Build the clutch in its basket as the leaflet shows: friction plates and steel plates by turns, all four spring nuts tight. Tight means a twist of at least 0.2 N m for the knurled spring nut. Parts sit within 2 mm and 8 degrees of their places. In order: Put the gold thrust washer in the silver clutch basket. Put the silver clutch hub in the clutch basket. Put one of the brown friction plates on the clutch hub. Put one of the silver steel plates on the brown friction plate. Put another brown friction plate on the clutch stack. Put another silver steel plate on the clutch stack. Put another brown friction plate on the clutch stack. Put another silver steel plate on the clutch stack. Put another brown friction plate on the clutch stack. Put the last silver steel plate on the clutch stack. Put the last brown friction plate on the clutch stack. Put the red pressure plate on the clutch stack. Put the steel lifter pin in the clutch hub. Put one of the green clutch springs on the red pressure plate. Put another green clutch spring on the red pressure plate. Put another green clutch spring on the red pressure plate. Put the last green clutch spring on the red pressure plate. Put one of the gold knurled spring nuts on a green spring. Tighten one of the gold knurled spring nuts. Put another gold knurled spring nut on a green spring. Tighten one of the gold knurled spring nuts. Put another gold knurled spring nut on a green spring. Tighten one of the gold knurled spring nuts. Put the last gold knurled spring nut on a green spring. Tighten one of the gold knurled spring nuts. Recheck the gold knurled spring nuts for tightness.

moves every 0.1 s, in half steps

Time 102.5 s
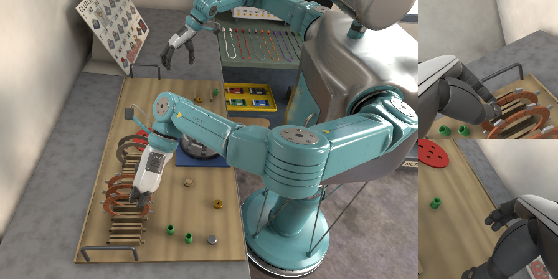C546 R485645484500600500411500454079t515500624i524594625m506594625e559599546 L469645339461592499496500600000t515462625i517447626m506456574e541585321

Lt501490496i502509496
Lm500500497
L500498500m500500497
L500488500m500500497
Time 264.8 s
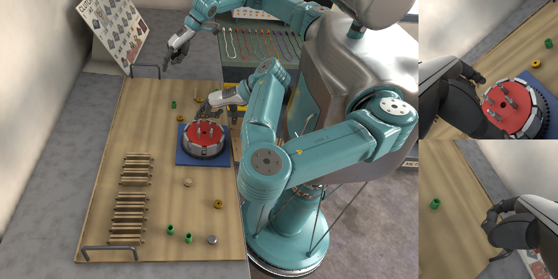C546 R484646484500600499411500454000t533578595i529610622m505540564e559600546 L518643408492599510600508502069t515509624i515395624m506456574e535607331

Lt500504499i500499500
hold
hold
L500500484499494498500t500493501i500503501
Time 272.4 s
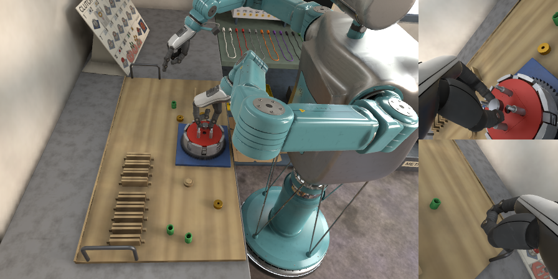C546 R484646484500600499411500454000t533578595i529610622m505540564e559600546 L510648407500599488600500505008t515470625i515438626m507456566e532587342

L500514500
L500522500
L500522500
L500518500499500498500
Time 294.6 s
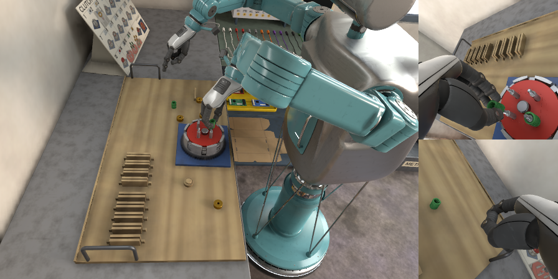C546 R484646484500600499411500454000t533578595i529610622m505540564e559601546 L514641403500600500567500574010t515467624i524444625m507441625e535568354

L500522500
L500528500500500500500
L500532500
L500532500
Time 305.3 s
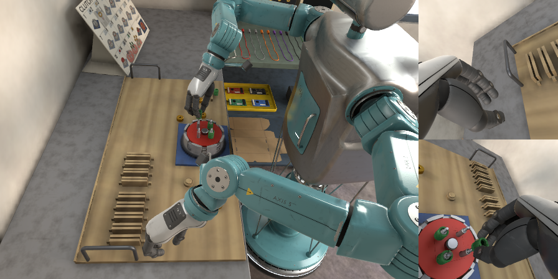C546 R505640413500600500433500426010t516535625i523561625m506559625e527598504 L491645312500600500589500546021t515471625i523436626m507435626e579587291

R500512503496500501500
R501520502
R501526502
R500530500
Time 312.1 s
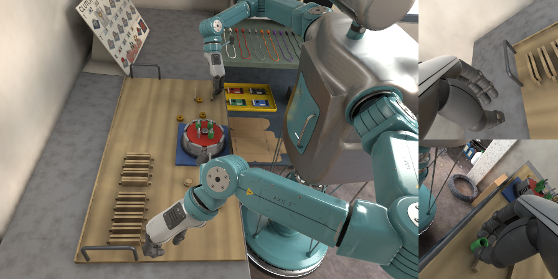C546 R521665476500600500518500402010t515535624i524561626m507559625e564608548 L491645312500600500589500546021t515471625i523436626m507435626e579588291

R497466480500508500500
R492454465500512500500
R488444443500520500500
R484440429500526500500
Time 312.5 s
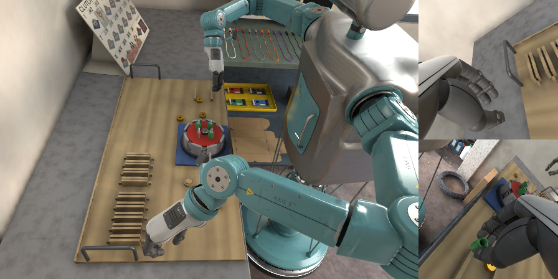C546 R519654467500600500506500400010t515535624i524561626m507559625e560606546 L491645312500600499589500546021t515471625i523436626m507435626e579588291

R483440421500528500500
R483440419500528500500e448476465
R484442416498530501500e446470459
R484448416498532501500
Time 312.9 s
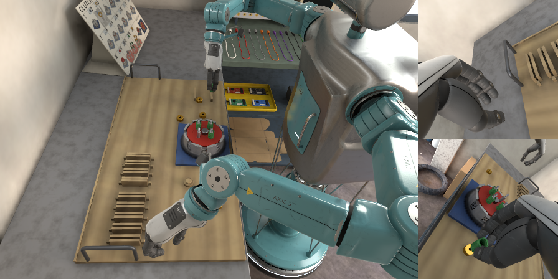C546 R515642449500600501485500401010t515535624i524561626m507559625e549601538 L491645312500600499589500546021t515471625i523436626m507435626e579587291

R481460413499532498500
R480472408500534500500i499495498
R481488403498536501500
R479496401498536501500
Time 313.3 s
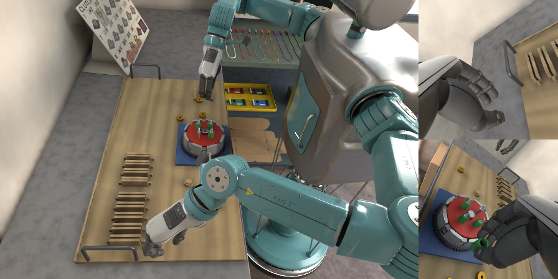C546 R511637432500600501463501407010t515534624i524561626m507559625e536597524 L491645312500600499589500546021t515471625i523436626m507435626e579587291

R478500399498536501500e449482408
R477502401498536501500
R481506410498534501500
R484510423498530501500
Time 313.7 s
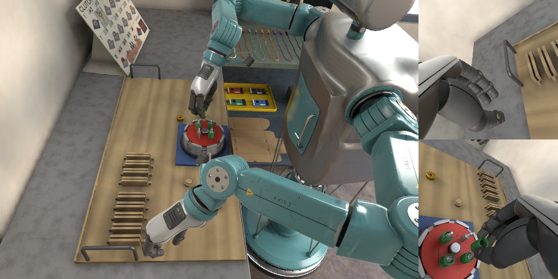C546 R507637409500600500439500421010t515534624i524561626m507559625e527594503 L491646312500600499589500546021t515471625i523436626m507435626e579588291

R487514449500520500500
R492516471500512500500
R497512490
hold
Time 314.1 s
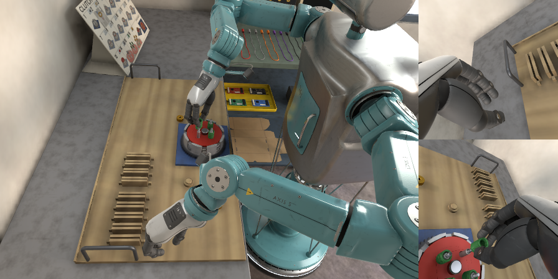C546 R505640403500600500433500426010t515534624i524561626m507559625e524595494 L491645312500600499589500546021t515471625i523436626m507435626e579588291

hold
R500500500
hold
R500500500497500500500
R498502501
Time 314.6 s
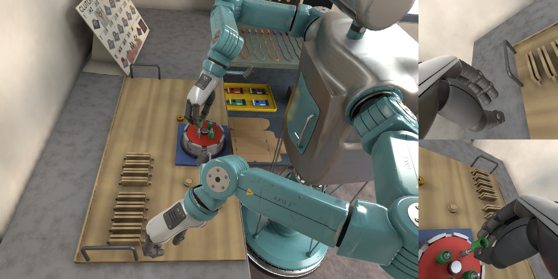C546 R505640403500600499433500426010t515534624i524561626m507559625e525595495 L491645312500600500589500546021t515471625i523436626m507435626e579588291

R500508503496500498500
R500514503496500498500
R498522501
R500526500
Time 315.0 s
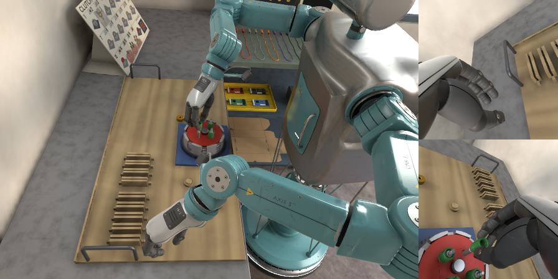C546 R505644404501600497433499426010t515534624i524561626m507559625e525598496 L491645312500600500589500546021t515471625i523436626m507435626e579588291

R500532500
R500534500
R500528500e501510502
R500520500t500505499i500496499
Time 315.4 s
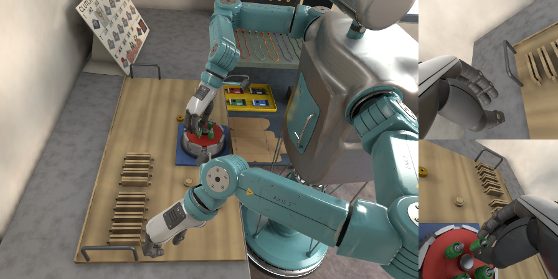C546 R505650403501600497433499426010t515534624i524561626m507559625e525601496 L491645312500600500589500546021t515471625i523436626m507435626e579587291

R500510500t500502500i500499500m500499500
Rt500499500i500501500m500501500
Rt500499500i499502500m500502500
Rt500498500i500502500m500502500
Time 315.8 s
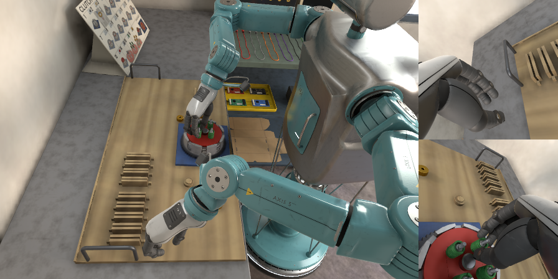C546 R505651403501600497433498426014t514533625i524562626m507560625e525602496 L491646312500600500589500546021t515471625i523436626m507435626e579587291

Rt500498500i500502500m500503500
Rt500496500i500503500m500504500
Rt501497500i500502500
hold
hold
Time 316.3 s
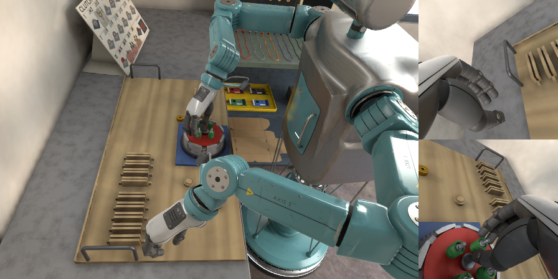C546 R505651403501600497433498426021t515529625i524565626m507565625e525602496 L491645312500600500589500546021t515471625i523436626m507435626e579587291

hold
hold
R500490500
R500480500
R501466504500496500500
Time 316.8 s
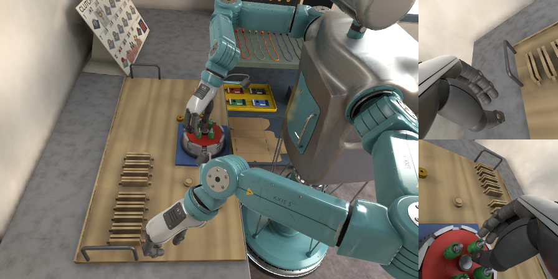C546 R505648404501600497433499426021t515529625i524565626m507565625e525601496 L491645312500600500589500546021t515471625i523436626m507435626e579587291

R502458512500492500500t500498500i500501500m500502500
R503460523500484500500t500493500i500507500m500507500
R502466534500476500500t500492500i500508500m500508500
R504478546500470500500
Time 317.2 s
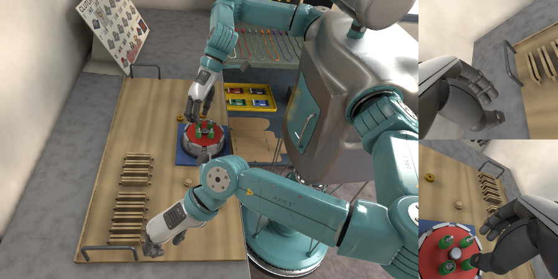C546 R506640409501600497444498417034t515522625i524572626m507571625e526597502 L491645312500600500589500546021t515471625i523436626m507435626e579587291

R504490553500466500500
R504498553500464500500
R504502553503464500500e520502548
R505508555503464500500
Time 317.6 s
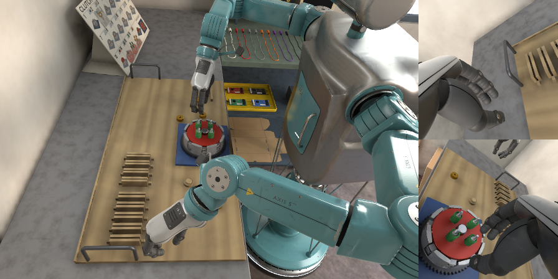C546 R507639420501600498464499407037t515521625i524573626m507573625e530598513 L491645312500600500589500546021t515471625i523436626m507435626e579587291

R505518555500464500500
R503536554500464500500
R503548554501464502500
R504556553503464500500
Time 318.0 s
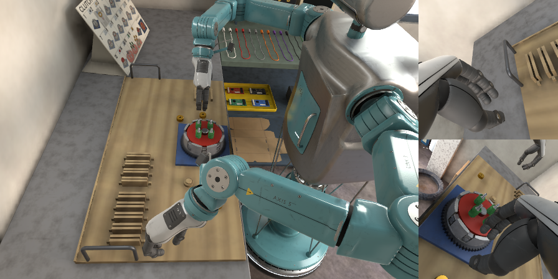C546 R508648433500600499494499400037t515521625i524573626m507573625e535604522 L491646312500600500589500546021t515471625i523436626m507435626e579587291

R506560552503464500500
R505560547501468502500
R504558540501474502500
R503546526502482499500
